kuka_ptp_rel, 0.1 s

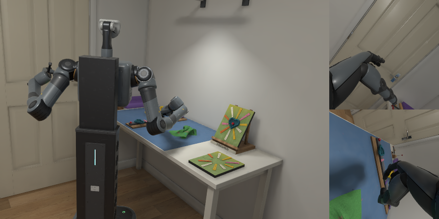R joints -29 16 29 118 -111 64 76, 404 -371 101, 54 -26 -80, 49 87 6, 13, tips 17 26 107, 26 67 109, 6 44 75, -13 40 67. L joints -51 16 46 141 -95 22 -133, 365 422 381, 91 -40 -12, -41 -90 -11, 96, tips 17 13 122, 29 -106 123, 6 -107 125, -18 -107 121. Torso joints 681. Camera -1472 -352 683, 96 0 -27, 3 -100 8

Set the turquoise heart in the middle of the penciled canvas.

R: PTP_REL {A1 4.10, A2 0.83, A3 -2.50, A4 -1.45, A5 -2.27, A6 3.25, A7 4.97}
R: GRIP(13.4)
L: PTP_REL {A1 -0.01, A2 -0.02, A3 -0.03, A4 -0.02, A5 0.06, A6 -0.01, A7 -0.09}
